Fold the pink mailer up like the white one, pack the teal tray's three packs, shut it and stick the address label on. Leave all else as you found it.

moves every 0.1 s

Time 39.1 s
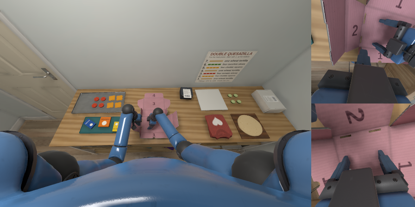C558 R482727337466594500499500600083e537650269 L464702329517598499598483502000e444655252 E500557

L499497558501500500500
L498500562502500500500
L498501564
L498501564502500501500
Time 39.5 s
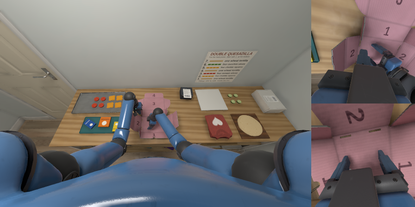C558 R482727336466594500499500600083e537650269 L463701355517598500598483502000e446649276 E500557

L499505563503500501500
L499512557503499500500
L499529537
L499544516502500500500
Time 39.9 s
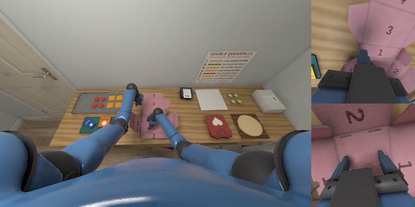C558 R482727336466594500499500600083e537650269 L463707377517599503599483502000e447636297 E500557

L499548503502500500500
L499541498502500500500
L500523497
L500504496
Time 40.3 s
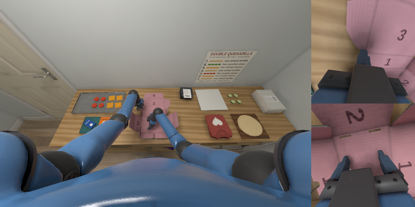C558 R482727336466594500499500600083e537650269 L463723377517598505599483501000e448633301 E500557

L500493496
L500491494500499500500
L500489491501499500500
L500488488503500500500
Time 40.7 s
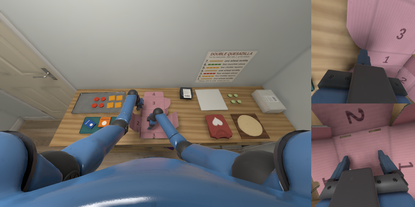C558 R482727336466594500499500600083e537650269 L463717375517598508599483502000e447639294 E500557

L500488484504500500500
L500489480504499500500
L501491477504499500500
L501494476504499500500
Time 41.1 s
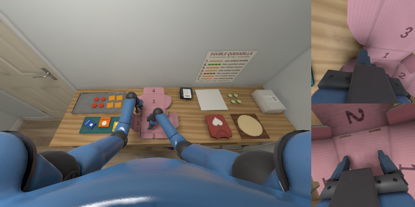C558 R482727336466594500499500600083e537650269 L463710368517597518599483502000e446647279 E500557

L500497475504499500500
L500499475504499500500
L500502475
L500504477500500501500
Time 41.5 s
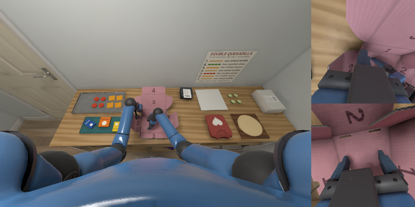C558 R482727337466594500499500600083e537650269 L463708358516595525598483502000e445652264 E500557

L500507479
L500508481
L500509483
L501510485
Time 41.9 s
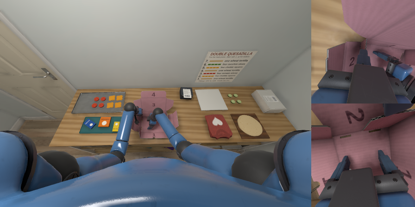C558 R482727337466594500499500600083e537650269 L463709350516595526599483502000e445654256 E500557

L501510487
L500509489
L500509489
L501508491
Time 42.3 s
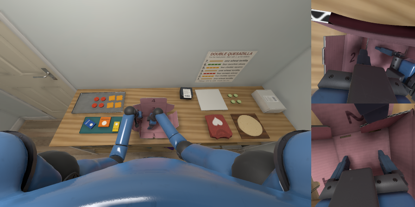C558 R482727336466594500499500600083e537650269 L463712344516595525599483502000e444655251 E500557

L500505495
L500503499
hold
L500503501
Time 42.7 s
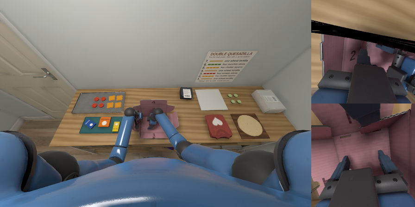C558 R482727336466594500499500600083e537650269 L464713343516596525599483502000e444655249 E500557

R502510499499500500470
R506499499
R512485499500500498500
R516471500500500495500
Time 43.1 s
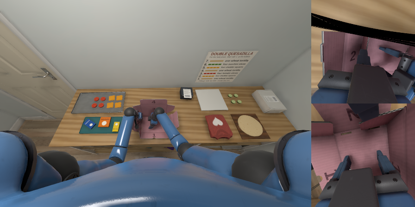C558 R486723335468595500499500600069e539651266 L464712342516596525599483502000e444655248 E500557

R521464498500500491500
R528465496500500488500
R534467494500500487500
R539469493499500487500
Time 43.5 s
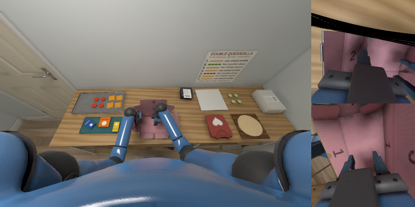C558 R498707333485599500499500600053e541652262 L464713342516596525599483502000e444655249 E500557

R541473489499500487500
R539480481500500489500
R537489472500500491500
R534497468499500494500
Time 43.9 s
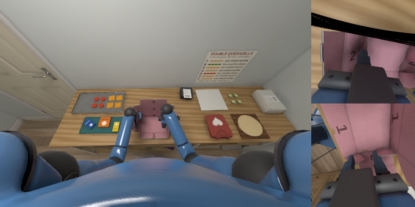C558 R515700324499600500499500600053e546654253 L464713342516596525599483502000e444655248 E500557

R529503468
R519513475
R510521485
R504520495
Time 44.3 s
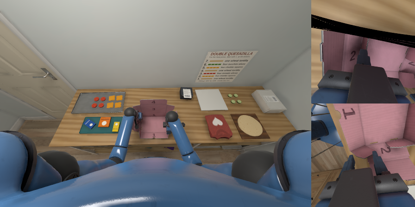C558 R522706315500600499499501600053e551655242 L464713342516596525599483502000e444655249 E500557

R501514501
R500509504
R500506505
R500503509
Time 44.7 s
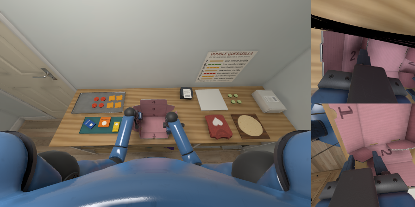C558 R523710316500600499499501600053e551655242 L464713342516596525599483502000e444655248 E500557

R500500513
R500500517
R500501518501500500500
R500502518
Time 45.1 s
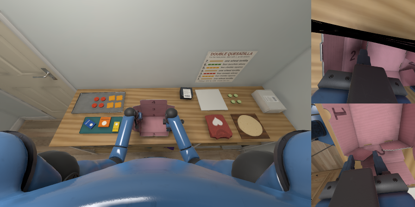C558 R523708323501600499499501600053e549655248 L464713342516596525599483502000e444655249 E500557

R500504517
R500506517
R500507516
R500508515
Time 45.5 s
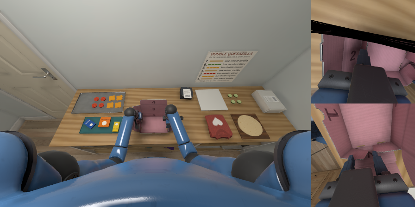C558 R523709330501600499499501600053e547654254 L464713342516596525599483502000e444655249 E500557

R500509515
R500511514
R500511512
R500511507
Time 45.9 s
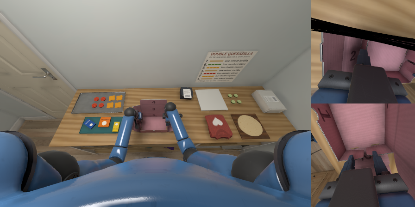C558 R522711335501600499499501600053e546653259 L464713342516596525599483502000e444655249 E500557

R500510502
hold
hold
hold
L500489501499500500540
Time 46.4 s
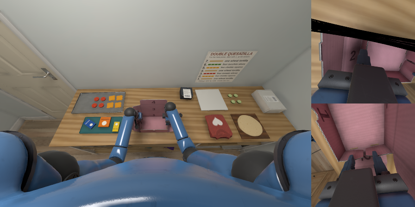C558 R522712336501600499499501600052e545653261 L464713342516596525599483502000e444655249 E500557

L500475501499500500540
L500464501499500500540
L498461500498501501540
L485466498497501501540
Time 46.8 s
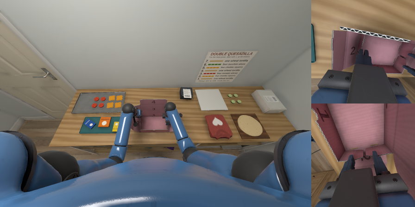C558 R522712336501600499499501600052e545653261 L463698342515596523599484501010e445655250 E500557

L471474496496500501540
L461485493496500501531
L454494490496501501500
L452500489496501501500
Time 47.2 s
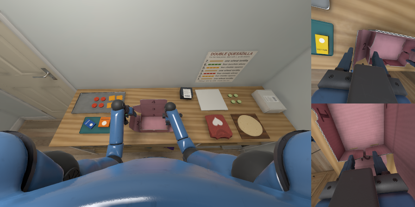C558 R522712336501600499499501600052e546653260 L447690338515597518599485502056e443655251 E500557

L456504491497500501500
L471517496497500501500
L486531500
L497534506
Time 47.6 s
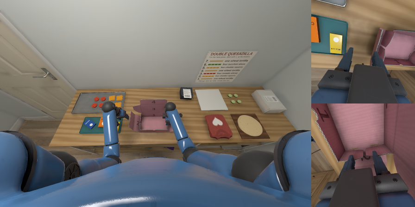C558 R523712336501600499499501600052e546653260 L434697336514598514599485502056e442655251 E500557

L504529510
L509515508500500501500
L514501503
L522492502
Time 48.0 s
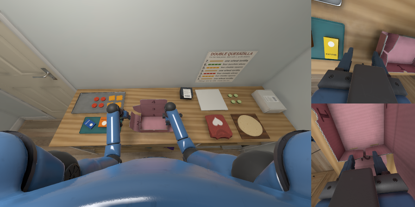C558 R522712336501600499499501600052e546653260 L437704338513598514599486502056e442654252 E500557

L529489502
L532491501
L532495501
L532501502
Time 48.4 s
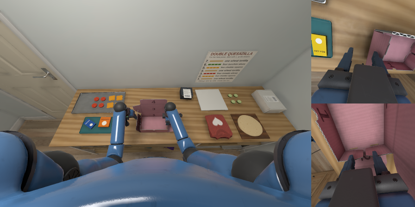C558 R522712336501600500499500600052e545653260 L451701338513598514599487502056e443655251 E500557

L532505502
L531509502
L528513502500500500500
L520515501504500503500
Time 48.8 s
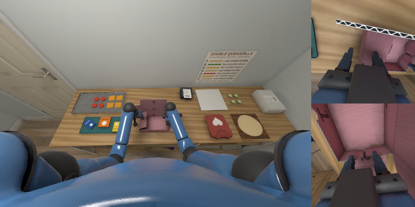C558 R522712336501600500499500600052e545653260 L464704339513598514599487502055e445654252 E500557

L512517501508499505500
L508519501511499505500
L506520501514499505500
L501520500516499505500
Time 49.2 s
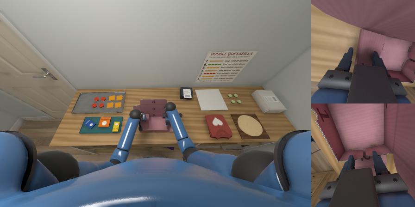C558 R522712336501600500499500600052e546653260 L468712339505595530600494502056e444655245 E500557

L496519499516500505500
L492519499515500504500
L491518500513500503500
L492516503510500502500
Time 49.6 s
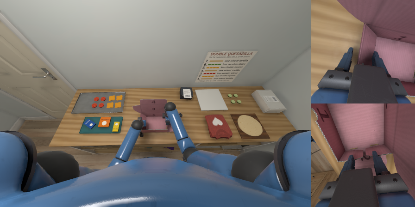C558 R522712336501600500499500600052e545653260 L466719338499586551600500502056e441655234 E500557

L495512506508500501500
L498507505
L499503503
hold
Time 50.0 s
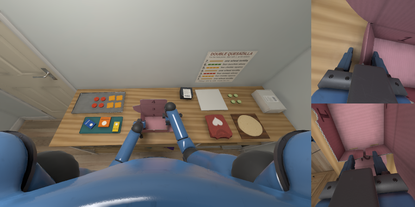C558 R522712336501600500499500600052e545653260 L465722340499582557600500502056e440655233 E500557

hold
L498504502500500502460
L497506502500500504460
L496505501500500506460
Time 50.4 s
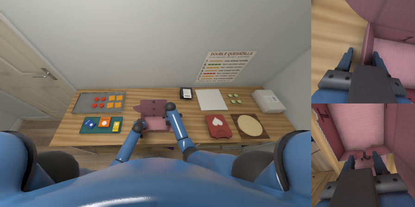C558 R522712336501600500499500600052e545653261 L465723340497582558600503501056e440655234 E500557

L496505501499499505500
L497504501499499504500
hold
L498503501500500501463
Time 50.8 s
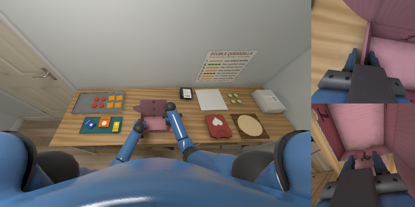C558 R522712336500600500499500600052e545653260 L464723340494582557600507501028e440655235 E500557

L497501501
hold
hold
L496503501
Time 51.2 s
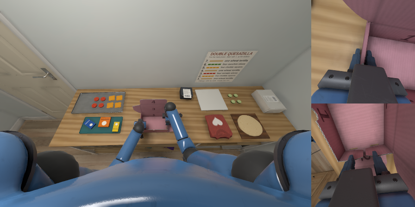C558 R522712336500600500499500600052e545653260 L464723340494582557600506501019e440655234 E500557

L496505501
L496508501501499501490
L496511501501500501492
L497514501
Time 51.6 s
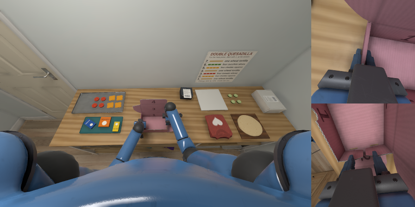C558 R522712337501600500499500600052e545653261 L465724341495582557600505501016e441655235 E500557

L496517501
L496518501
L496518501500499503506
hold
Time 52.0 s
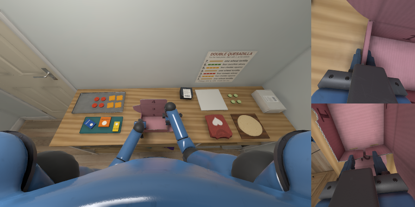C558 R522712337501600500499500600052e545653261 L464725340493583555600507502016e441655236 E500557

L497515502502500501504
hold
hold
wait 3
R501498499500500500504 L498510502
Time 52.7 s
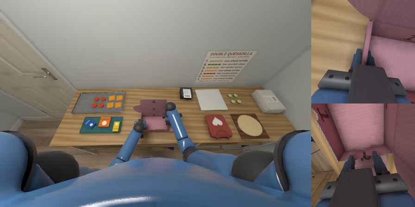C558 R522712337501600500499500600052e545653261 L464725340494583555600506502016e441655237 E500557

R501486499500502500500 L498507502
R504476502500511502500 L498506502
R510473502500520503500
R521480501500528504500
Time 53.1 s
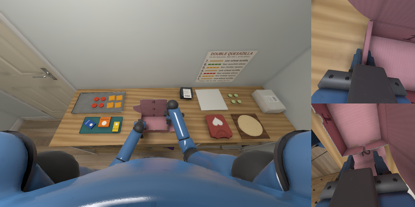C558 R525703336498600500515500599056e546653259 L464725339494583555600506502015e441655235 E500557

R531489501500534504500
R537496502499536505500
R540499503500537505500
R541500502500538505500
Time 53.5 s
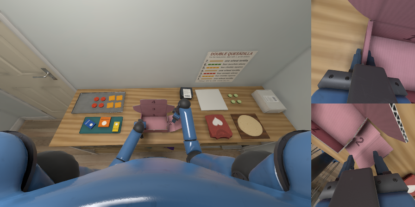C558 R540699336491600503564503577056e550654256 L464725340494583555600506502015e441655235 E500557

R541499502500538505500
R541499502500538505500
R539501502500537504500
R533509502499534504500
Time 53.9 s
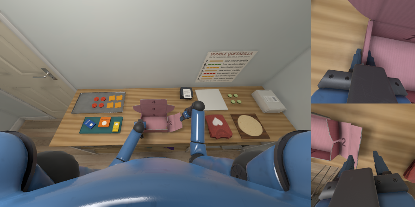C558 R558699336487599510595510529056e553654253 L464725340494583555600506502015e441655235 E500557

R524518502499530504500
R510525504500518502500
R497529507
R492527508
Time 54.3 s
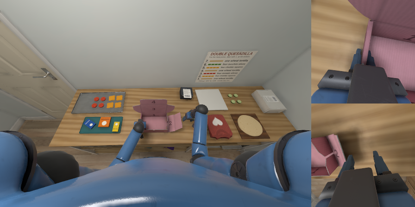C558 R564709338486598513599514501056e554654252 L464725340494583555600506502015e441655235 E500557

R490521508
R487507505
R483492502
R478481501
